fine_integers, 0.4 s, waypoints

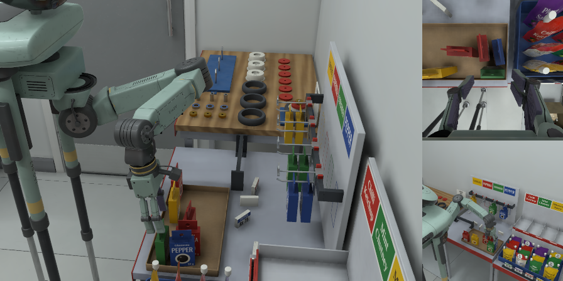R 524 -280 146, 17 0 -99, 0 -100 0, 74. Base. Camera 767 -1146 918, -11 85 -52, 99 12 0
52391,-27973,14639,-31295,6,-2712,7396,0,0,0

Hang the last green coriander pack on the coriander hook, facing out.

52232,-27999,8584,-31298,19,-2700,7396,-20,-7,1
